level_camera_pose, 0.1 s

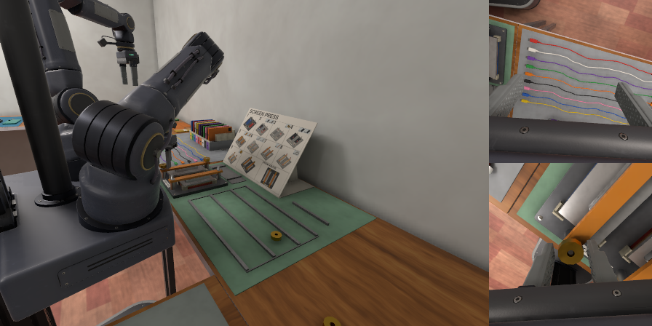R -309 339 855, 0 100 0, 98 0 -19, 38. L -495 43 1059, 0 100 0, -70 0 72, 110. Base. Camera 408, 1 35 94, 100 -4 0
R423585464500600500598500481038 L376511515500600500430500572110 B500500500

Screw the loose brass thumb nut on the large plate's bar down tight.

R423585464500600500599500490023
